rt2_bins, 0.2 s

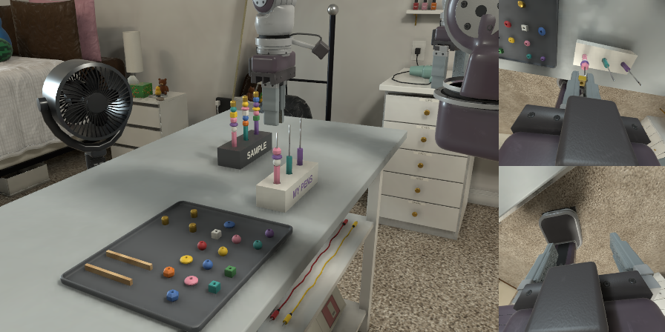R 314 -271 997, 0 0 -100, 0 -100 0, 94. L 452 173 969, 0 1 -100, 31 -95 -1, 13. Base. Camera -163 826 1206, 68 -65 -35, -69 -72 -1

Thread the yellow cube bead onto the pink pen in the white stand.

0 128 128 128 128 128 128 0 129 125 128 128 128 128 226 128 128 128
